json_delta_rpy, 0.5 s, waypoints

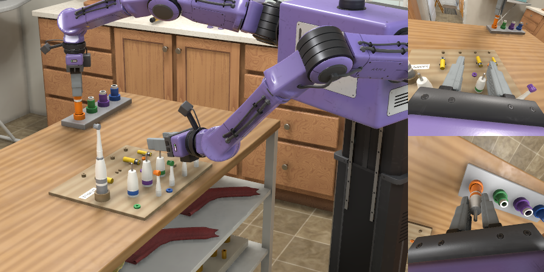R 410 -740 113, 0 0 -100, -52 -85 0, 22. L 451 -234 121, 14 -96 -25, -99 -15 -1, 42. Base. Camera 1300 1019 742, -57 -73 -37, -79 62 0

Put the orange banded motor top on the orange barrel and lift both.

{"right": {"position": {"x": 5.9, "y": 51.1, "z": 24.1}, "rotation": {"roll": -0.1, "pitch": -0.1, "yaw": 49.2}, "grip": 0.14}, "left": {"position": {"x": -0.2, "y": 0.7, "z": 0.1}, "grip": 0.44}, "base": {"forward": -0.1, "left": 0.0, "turn_left": 0.0}}
